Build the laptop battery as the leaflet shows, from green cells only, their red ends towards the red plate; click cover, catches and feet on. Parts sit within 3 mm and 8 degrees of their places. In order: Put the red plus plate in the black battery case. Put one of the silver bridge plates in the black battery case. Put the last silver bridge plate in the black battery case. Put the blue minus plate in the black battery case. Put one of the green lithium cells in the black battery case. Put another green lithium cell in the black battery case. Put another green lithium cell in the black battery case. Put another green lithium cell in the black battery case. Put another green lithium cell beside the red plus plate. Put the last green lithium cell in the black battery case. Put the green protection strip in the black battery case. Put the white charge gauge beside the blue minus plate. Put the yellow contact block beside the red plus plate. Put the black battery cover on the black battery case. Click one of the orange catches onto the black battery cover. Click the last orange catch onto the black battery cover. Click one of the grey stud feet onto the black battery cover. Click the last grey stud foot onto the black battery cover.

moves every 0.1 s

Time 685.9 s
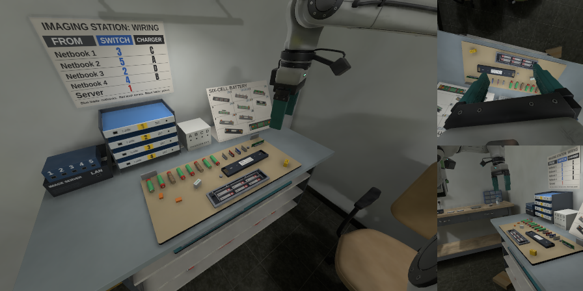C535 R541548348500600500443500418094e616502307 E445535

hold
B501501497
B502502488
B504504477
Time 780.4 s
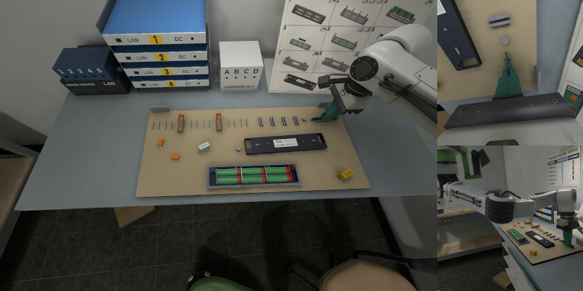C565 R589613328500600500496500600003e611552245 E518565

hold
R500495500
R500487499
R495480496
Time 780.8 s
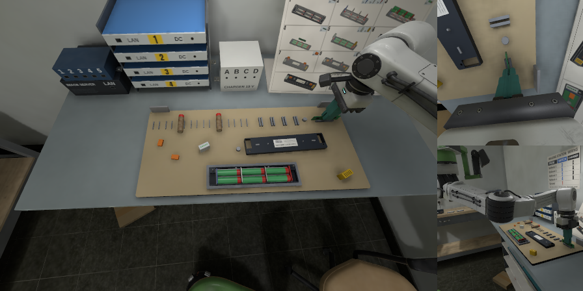C565 R589611328500600500496500600002e611551245 E518565

R486476490
R475478484e506492495
R465484477e505496495
R459491473e503502495
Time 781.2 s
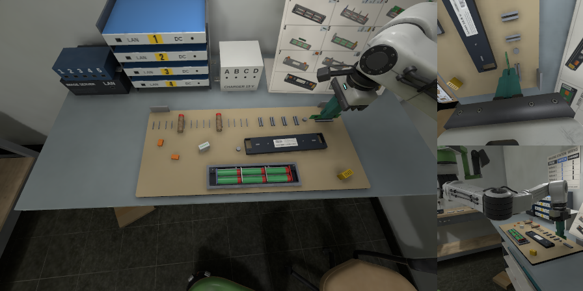C565 R579602322500600501496499600002e613548243 E518565

R457496472e500506497
R456499471e498508499
R455500471e496508502
R456500471e495508504
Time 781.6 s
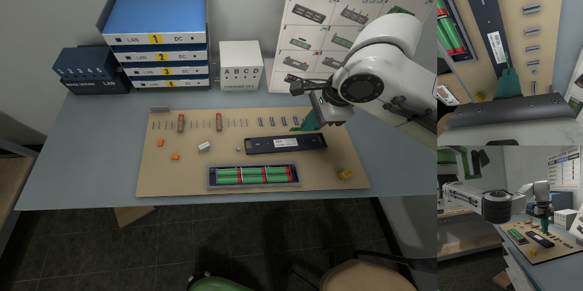C565 R561601310500600501496499600002e613551242 E518565

R456500472e493509506
R456500472e491508509
R457499472e489506512
R457500472
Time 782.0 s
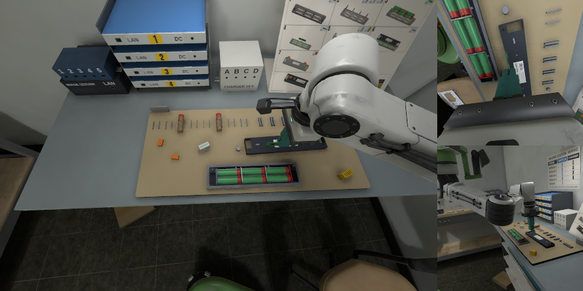C565 R542601298500600500496500600002e609554246 E518565

R457502472
R462507475
R471513481
R482518488
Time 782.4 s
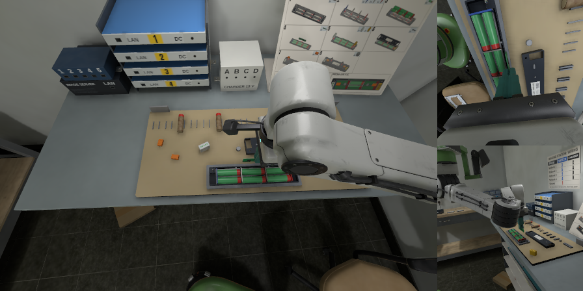C565 R526604288500600500496500600002e603559251 E518565

R492517495e496509499
R498512499e500504498
R500506500
hold
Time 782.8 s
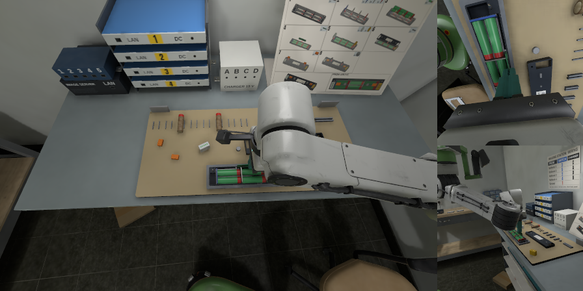C565 R524609286500600500496500600002e602562251 E518565

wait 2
R500500499
R501501499
R501502499501500500500
R500503499
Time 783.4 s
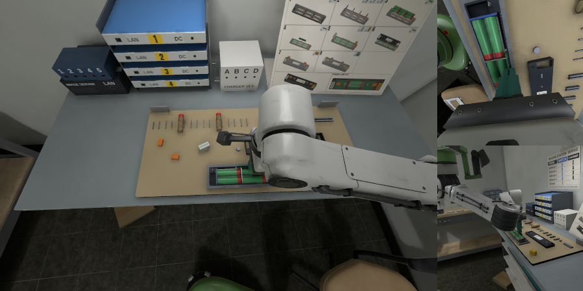C565 R524610286500600501496499600002e602562250 E518565

R500503500
R500500500
hold
hold
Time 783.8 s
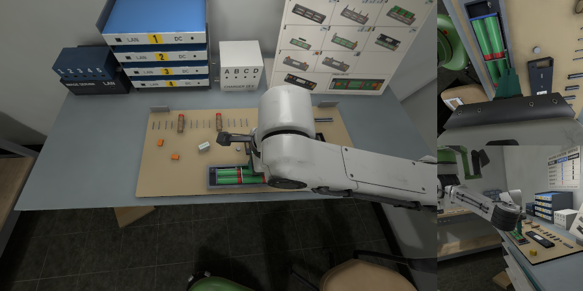C565 R524610286500600501496499600002e602562250 E518565

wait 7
R499501500
hold
R499502500
R500503500
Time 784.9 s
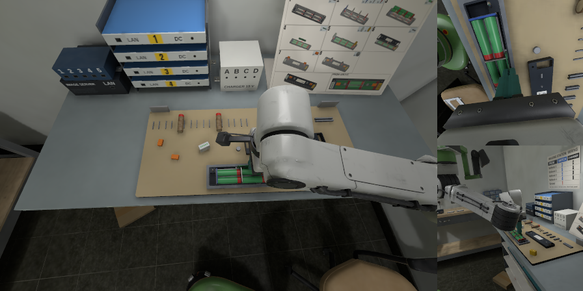C565 R524610286501600501496499600002e602562250 E518565

hold
R500501500
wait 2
R500500500500500500523
hold
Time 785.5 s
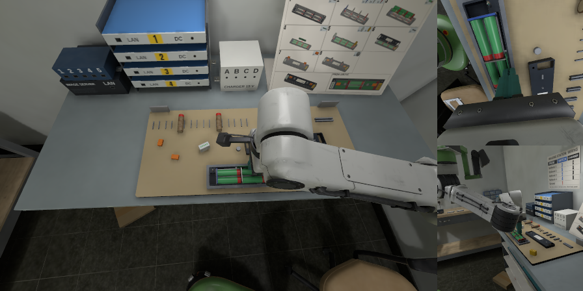C565 R524611286500600501496499600002e602563250 E518565

hold
hold
hold
hold
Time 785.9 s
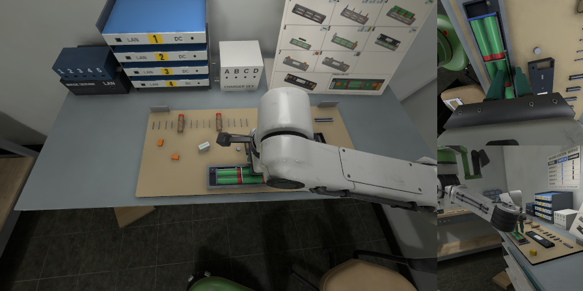C565 R524611286500600501496499600025e602563250 E518565

R500499499
R499494500
R497487501500498500500
R489483505500495500500
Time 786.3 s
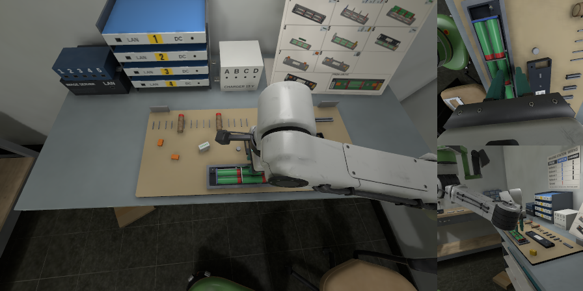C565 R523608286500600501494499600025e601562251 E518565

R478484510500492500500
R468489515500489500500
R461494518499486500500e466489534
R457498519499484500500e463489533
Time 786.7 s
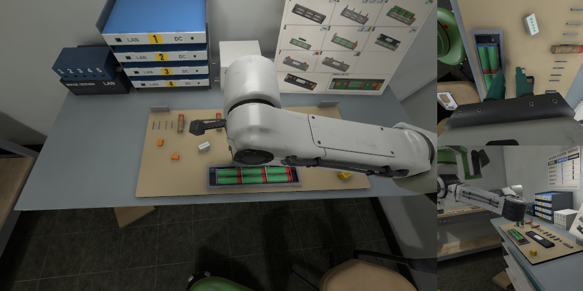C565 R509604293500600500477500597025e591558263 E518565

R456499519500484500500e461491530
R459500518501485500500e465493524
R464500516500487501500e466494520
R473503512500491501500e474498513
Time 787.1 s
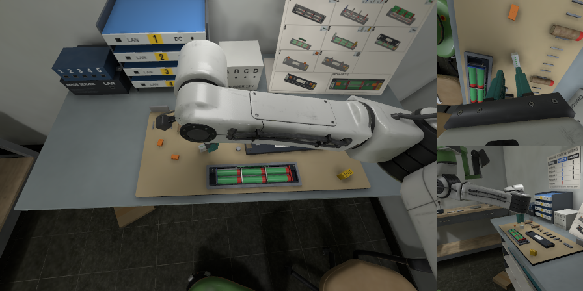C565 R492604300500600499457501590025e575554274 E518565

R482507508500495500500e483501507
R491507505501497500500
R496503502
hold
hold
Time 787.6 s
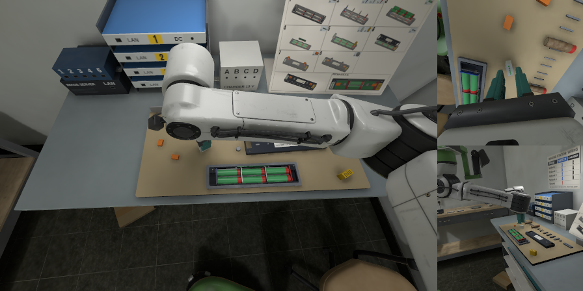C565 R489606302500600500454500589025e570555276 E518565

hold
R501505499
R501511499
R500514500
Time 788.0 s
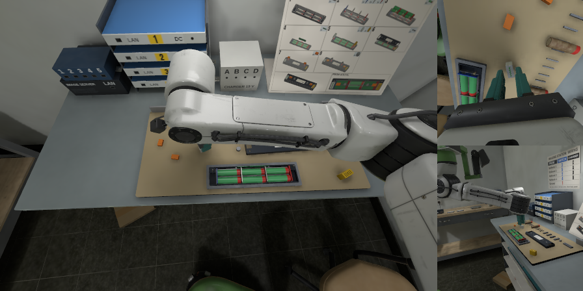C565 R489609302500600500454500589025e571556275 E518565

R500513500
R500508500
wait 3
R500499500500500500485
hold
hold
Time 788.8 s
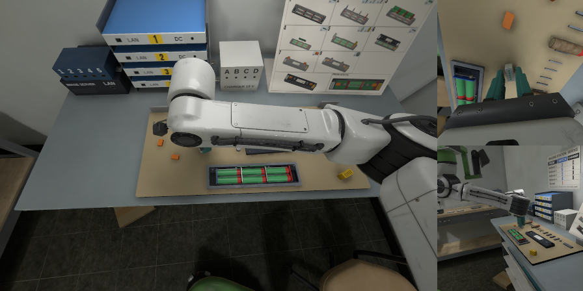C565 R489612302500600500454500589025e570558275 E518565

hold
hold
hold
hold
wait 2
